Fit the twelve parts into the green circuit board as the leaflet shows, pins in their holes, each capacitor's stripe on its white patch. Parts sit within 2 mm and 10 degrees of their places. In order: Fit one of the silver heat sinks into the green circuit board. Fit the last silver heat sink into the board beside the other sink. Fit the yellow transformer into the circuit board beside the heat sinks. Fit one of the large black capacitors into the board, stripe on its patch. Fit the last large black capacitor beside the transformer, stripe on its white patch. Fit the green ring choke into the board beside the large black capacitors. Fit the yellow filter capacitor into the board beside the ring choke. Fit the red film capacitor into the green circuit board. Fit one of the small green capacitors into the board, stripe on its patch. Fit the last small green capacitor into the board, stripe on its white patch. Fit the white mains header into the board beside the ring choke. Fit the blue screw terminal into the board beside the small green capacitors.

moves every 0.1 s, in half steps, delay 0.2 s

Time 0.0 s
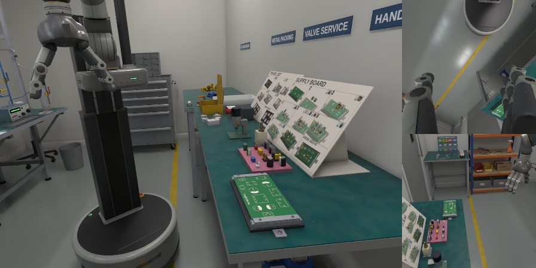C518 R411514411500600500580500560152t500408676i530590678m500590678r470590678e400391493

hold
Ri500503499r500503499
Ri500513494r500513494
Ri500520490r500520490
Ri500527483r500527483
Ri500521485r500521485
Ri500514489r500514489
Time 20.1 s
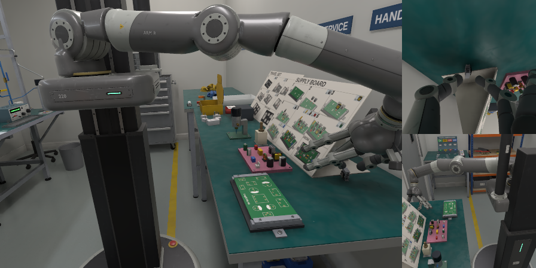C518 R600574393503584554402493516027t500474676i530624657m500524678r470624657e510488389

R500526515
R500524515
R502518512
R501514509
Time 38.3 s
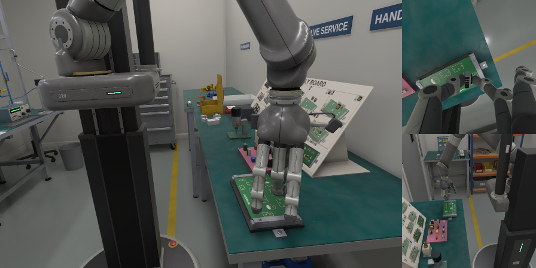C518 R539566362499600496444496417011t500481675i530608671m500516678r470594676e490419398

R514506517498582499500
R513510516500578500500
R512510514500566500500
R507512509500546500500
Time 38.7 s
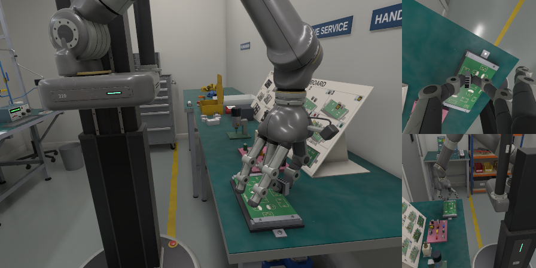C518 R542568366496600497406495467011t500481675i530608671m500516678r470594676e495423408

R504508506500528500500
R501504503
hold
R498500499500500500500
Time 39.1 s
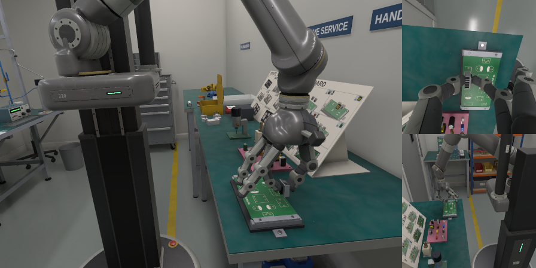C518 R544570367495600498400495491011t500481675i530608671m500516678r470594676e497426411

hold
R498504499
R496514500
R496520500
R497516501
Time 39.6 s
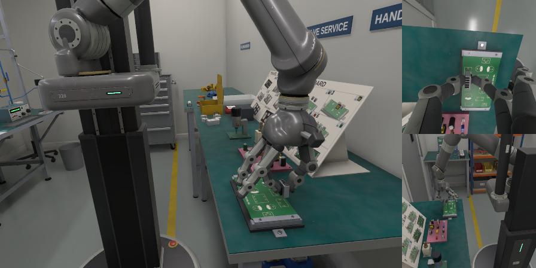C518 R543571367495600498400495491011t500481675i530608671m500516678r470594676e498427411

R500510500498500499500
hold
hold
hold
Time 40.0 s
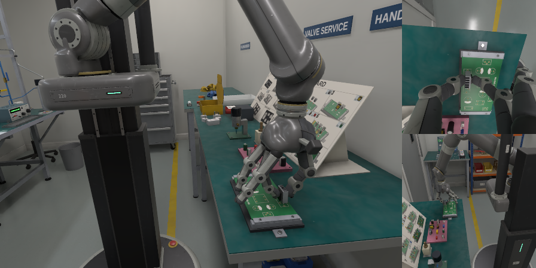C518 R543574367495600498400495492011t500481675i530608671m500516678r470594676e499428410

hold
R499502502
hold
R498502499
hold
R500502500
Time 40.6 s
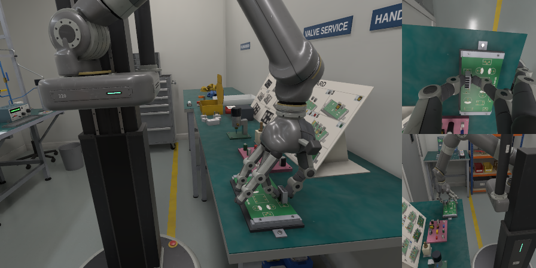C518 R543574367496600498400495492011t500481675i530608671m500516678r470594676e499428410

hold
R500502500
hold
hold
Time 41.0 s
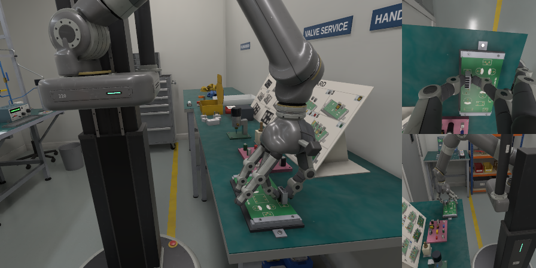C518 R543574367495600498400495492011t500481675i530608671m500516678r470594676e499429410

R500504500
hold
R500500500
hold
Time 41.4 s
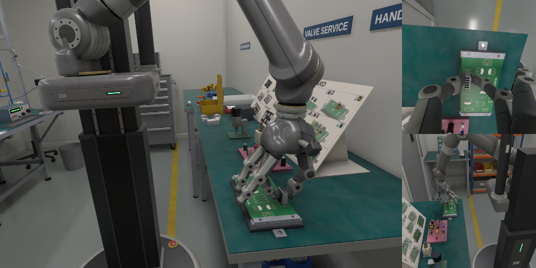C518 R543575367496600498400495492011t500481675i530608671m500516678r470594676e499429410

R498500499
hold
R500500500
hold
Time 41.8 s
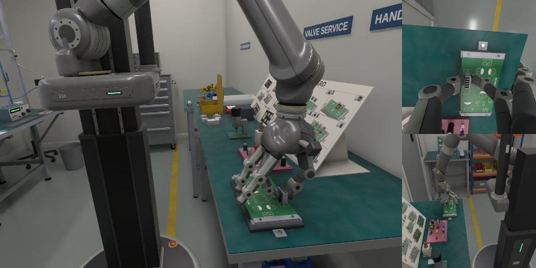C518 R543574367495600498400495492011t500481675i530608671m500516678r470594676e499429410

hold
R498494499
R498486499
R500478500
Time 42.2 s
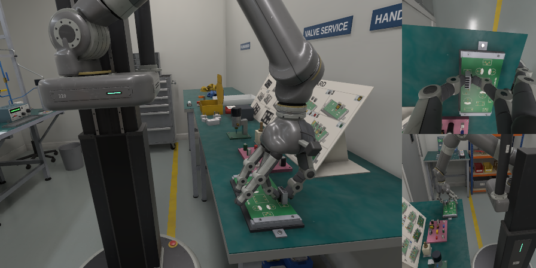C518 R543574367495600498400495492011t500481675i530608671m500516678r470594676e499428410

R499478502
R498486499
hold
hold
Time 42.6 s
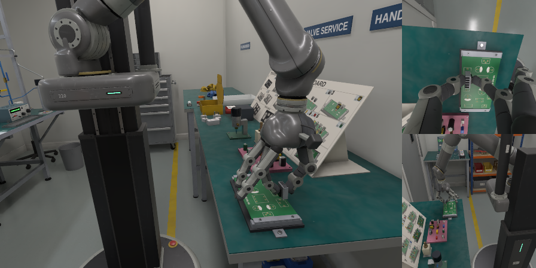C518 R543570367496600498400495491011t500481675i530608671m500516678r470594676e497426411

R500500500
hold
R503504499503502503500
R507506499505504504500
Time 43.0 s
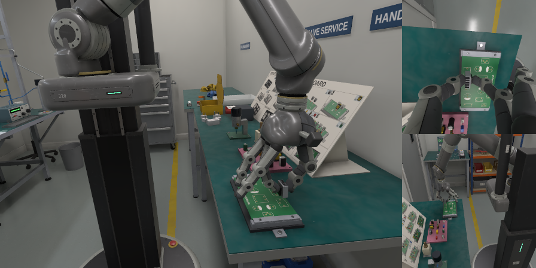C518 R543570367496600498400495492011t500481675i530608671m500516678r470594676e497426411

R505510498503502503500
R500512500
R499512502
R502510501
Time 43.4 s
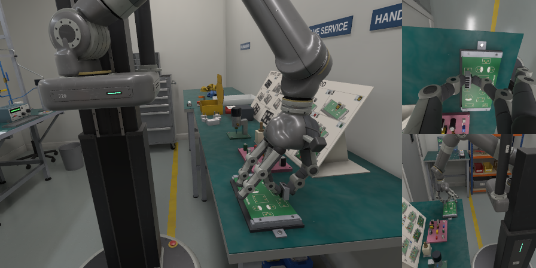C518 R543572367493600500401493493011t500481675i530608671m500516678r470594676e499429410

R500510500
R500510500
R497510501
R499508502
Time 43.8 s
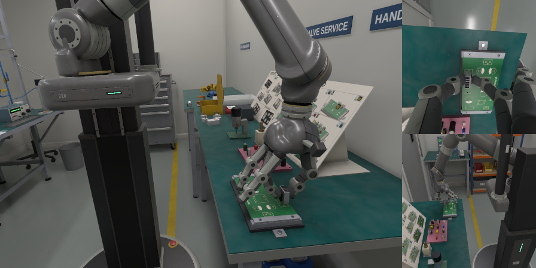C518 R544574367493600500401493493011t500481675i530608671m500516678r470594676e500430410

hold
R500502500
hold
hold
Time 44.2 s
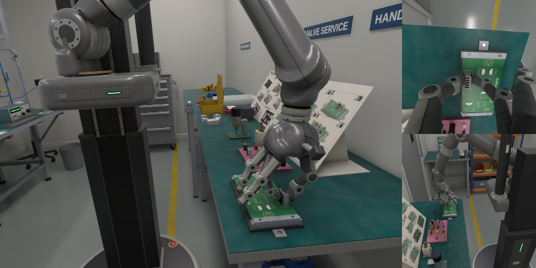C518 R544576367493600500401493493011t500481675i530608671m500516678r470594676e501431410

Rt500512495m500482492
Rt500504499m500493498
Rt500499500m500501500
Rt500498500m500502500
Rt500497500m500503500
Rt500496500m500503500
Ri500501499m500503500r500502499
Rt500499500i500507495m500503500r500513494
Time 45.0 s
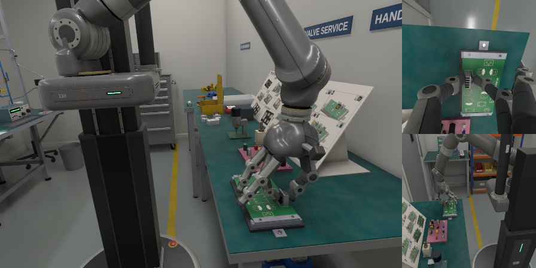C518 R544576367493600500401493493017t500479675i530608671m500519678r470594676e501431409

R500498500t500499500i500507495r500520489
R500488500i500513490r500520488
R500478500r500516489
R500466500i500506495r500511491
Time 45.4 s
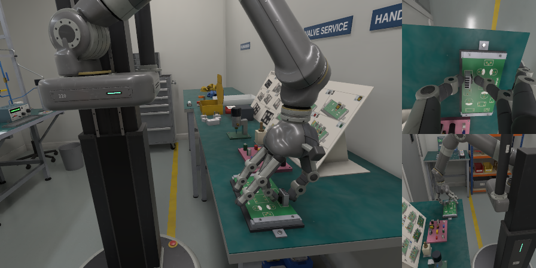C518 R544575367493600500401493493022t500476676i530612668m500522678r470609669e500431410

R498458499i500505496r500507494
R500452500i500505496
R500452500
R500468500i500505495
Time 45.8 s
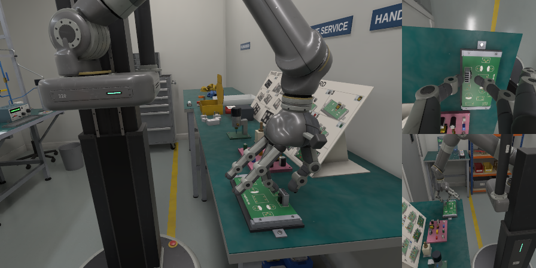C518 R544567367493600500400493493023t500476676i530617663m500522678r470623658e497425411

Ri500504496
Ri500505496
Ri500503497
Ri500504496
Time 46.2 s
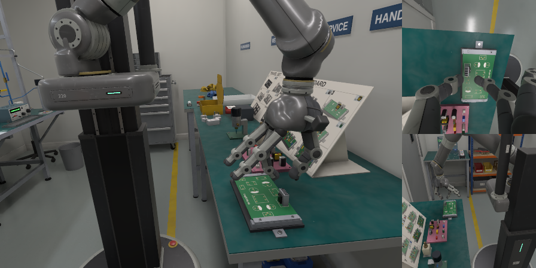C518 R544562367493600500400493493023t500476676i530620661m500522678r470624657e495423412

B493500504
B481500512
B467499521
R501496509500500500500 B456499528
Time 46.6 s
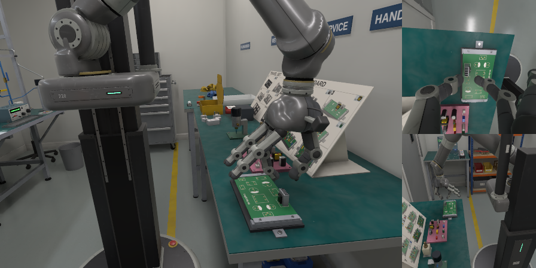C518 R544562369493600500401493492023t500476676i530624657m500522678r470624657e495423417

B447499532
B443498535
B442498537
R499500502 B444498533
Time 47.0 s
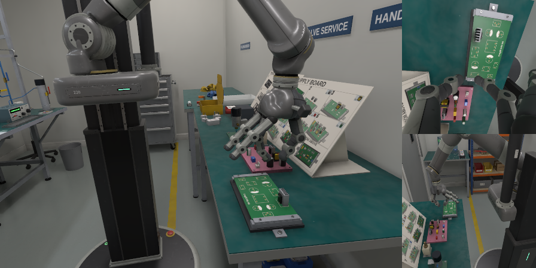C518 R547562402493600500402493483023t500476676i530625657m500522678r470624657e494423446

B451499529
B461499524
B473499517
R500500496 B487500508
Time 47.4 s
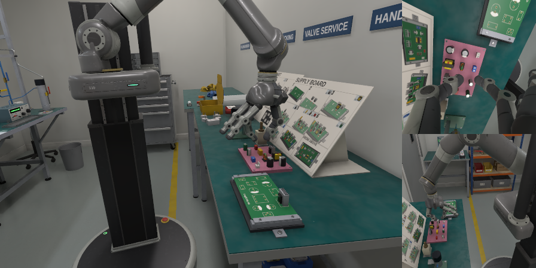C518 R546562439493600499404493474023t500476676i530625657m500522678r470624657e489423475

hold
hold
hold
hold
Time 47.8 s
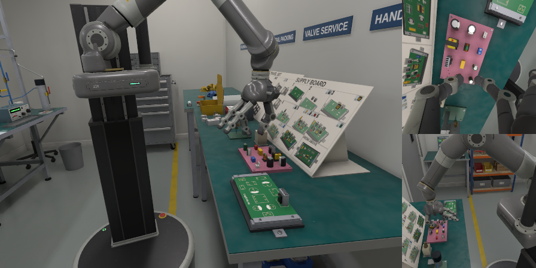C518 R545562446493600498404493472023t500476676i530625657m500522678r470624657e488423480

hold
hold
hold
hold
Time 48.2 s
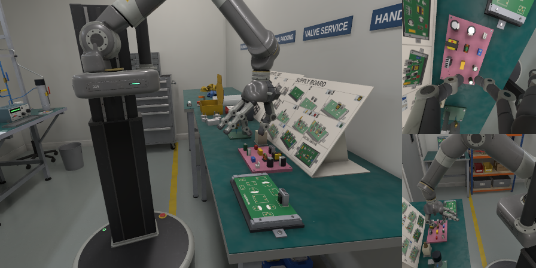C518 R545562446493600499404493471023t500476676i530625657m500522678r470624657e488423479

R529500499499512502500t500501500m500499500
R560504497498524504500
R572532498498528504500
R565556500498526504500
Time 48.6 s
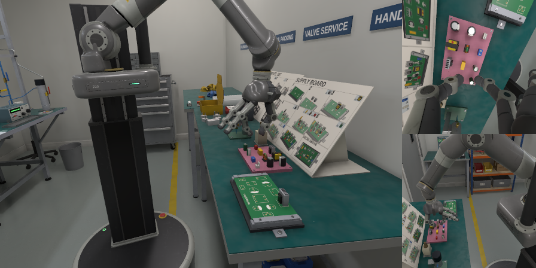C518 R550562446492600499403492478022t500476676i530625657m500522678r470624657e492428480

R538544499499514502500
R512520498
hold
hold
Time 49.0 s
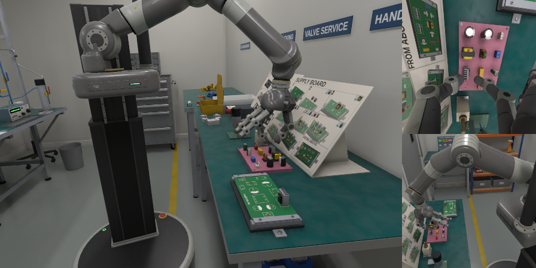C518 R561571446489599499401489492021t500477676i530625657m500521678r470624657e499440480

hold
R501514498500502500500
R501526498
R500530500
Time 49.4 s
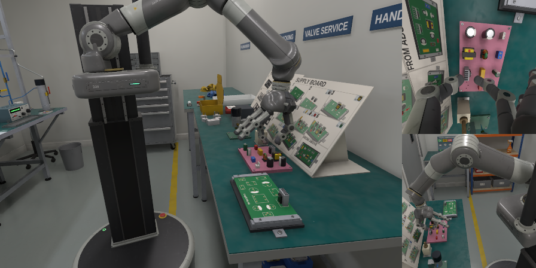C518 R561571446489599499401489492021t500477676i530625657m500521678r470624657e499441480

R500526500
R498518499
R500512500
hold
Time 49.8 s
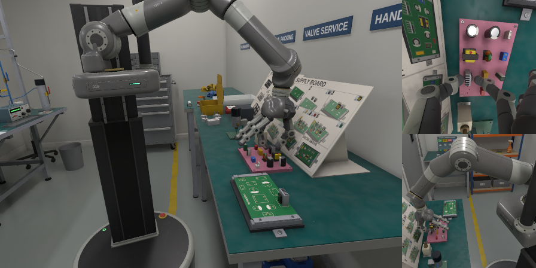C518 R561577446489599499401489493021t500477676i530625657m500521678r470624657e501445479

hold
hold
hold
Rt500504501m500494500
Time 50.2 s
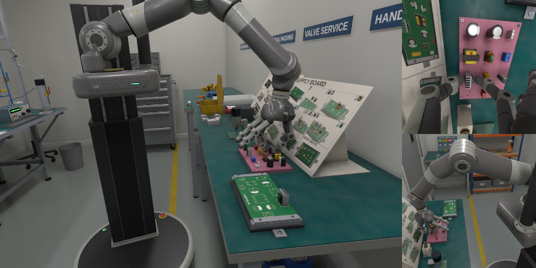C518 R561578446489599499401489493021t500477676i530625657m500521678r470624657e501445479

hold
Rt500505500m500494500
Rt500501499m500498499
Rt500506497i500497502m500490496r500498502
Rt500512495i500493506m500482492r500493506
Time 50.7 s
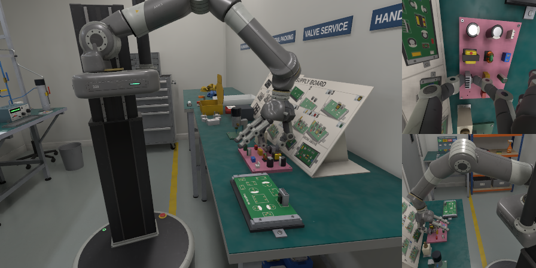C518 R561578446489599499401489493014t500480676i530625657m500517679r470624657e501445479

Rt500516493i500492506m500476489
Rt500515494i500492506m500477490r500492506
R500496500i500492506m500478490r500492506
R500490500i500492505r500492506
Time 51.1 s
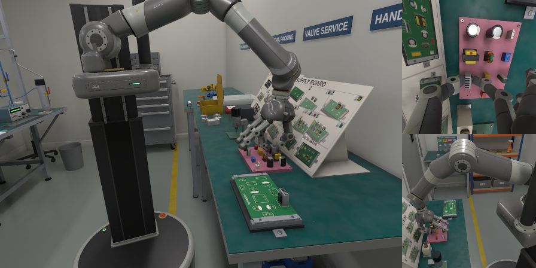C518 R561578446489599499401489493011t500481675i530618662m500515678r470618663e501445479

R500484500i500492505r500492505
R498480499i500492505r500492505
R495470491i500493504r500492504
R491454475i500493504r500492504
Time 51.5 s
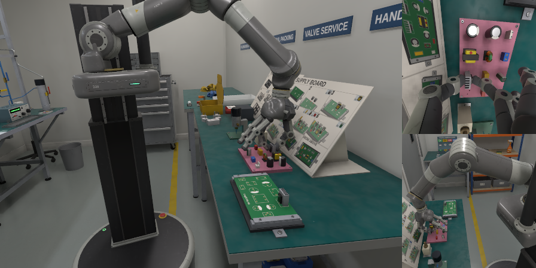C518 R561576446490599499401489493011t500481675i530608669m500515678r470608670e500443480

R486442451i500493504r500493504
R478442423500500500500i500494503r500493503
R474450404i500494503
R470462392500500500500
